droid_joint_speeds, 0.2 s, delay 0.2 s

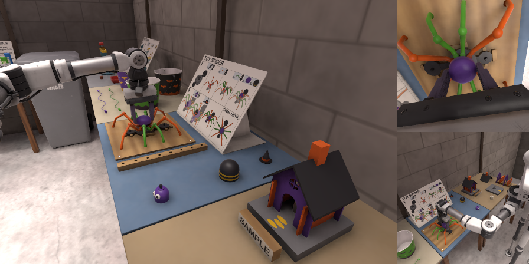R joints -76 92 85 90 89 94 94, 721 292 64, 2 0 -100, -95 30 -2, 55. Torso joints 541. Base. Camera 315 -437 414, 62 64 -45, 72 -69 1

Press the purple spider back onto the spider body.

[0.00, -0.03, 0.03, 0.00, 0.03, -0.03, 0.00, 0.59, 0.000, 0.000, 0.000, 0.00]
